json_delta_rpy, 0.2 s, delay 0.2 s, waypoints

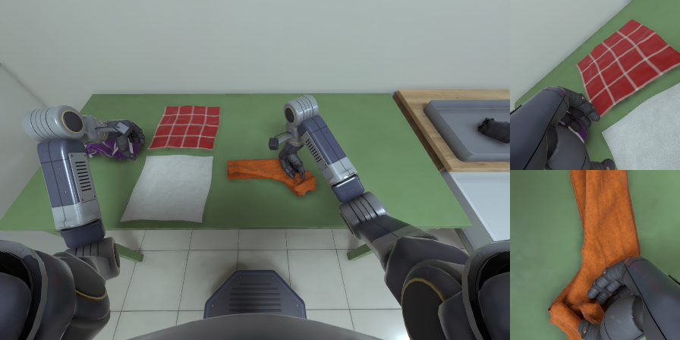R 465 -144 843, -49 -46 -74, 54 50 -67, 29, tips 15 25 124, 21 69 125, 4 69 125, -13 69 121, -28 71 109. L 508 375 932, 0 0 -100, -100 0 0, 52, tips 15 -14 124, 21 -80 125, 4 -80 125, -13 -81 122, -27 -83 109. Base. Head 0 56. Camera 105 1 1411, 56 0 -83, 0 -100 0

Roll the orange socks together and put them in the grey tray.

{"right": {"position": {"x": 4.0, "y": 4.0, "z": 14.0}, "rotation": {"roll": 6.5, "pitch": -7.2, "yaw": -0.4}, "thumb": {"thumb_x": 0.0, "thumb_y": 0.3, "thumb_z": 0.0}, "index": {"index_x": 0.2, "index_y": 0.1, "index_z": 0.9}, "middle": {"middle_x": 0.0, "middle_y": -0.3, "middle_z": -0.1}, "ring": {"ring_x": 0.0, "ring_y": -0.2, "ring_z": 0.1}, "little": {"little_x": 0.1, "little_y": -0.3, "little_z": -0.1}}, "left": {"position": {"x": 0.3, "y": -0.3, "z": -0.8}, "rotation": {"roll": 0.1, "pitch": -0.1, "yaw": 0.5}, "thumb": {"thumb_x": 0.1, "thumb_y": 0.5, "thumb_z": -0.2}, "index": {"index_x": 0.0, "index_y": -1.0, "index_z": -0.6}, "middle": {"middle_x": 0.0, "middle_y": -0.4, "middle_z": -0.6}, "ring": {"ring_x": -0.2, "ring_y": -0.2, "ring_z": -0.4}, "little": {"little_x": 0.1, "little_y": -0.2, "little_z": 0.0}}, "base": {"forward": 0.2, "left": -0.3, "turn_left": 0.0}}
